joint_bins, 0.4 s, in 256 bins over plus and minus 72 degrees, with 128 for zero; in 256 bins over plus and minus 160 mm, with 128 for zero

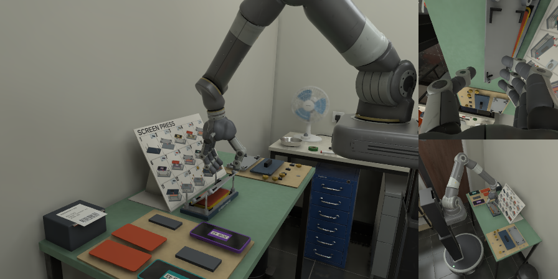R joints -54 49 -50 114 22 54 -33, 505 66 142, -12 -20 -97, 99 4 -13, 52, tips 0 -39 176, 30 36 178, 0 36 178, -30 36 178. Torso joints 876. Base. Camera 89 968 481, 46 -85 -24, -88 -48 2

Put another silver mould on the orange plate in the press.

103 122 123 154 157 78 150 48 128 135 127 128 123 128 128 123 128 128 123 128 128 128 128 128
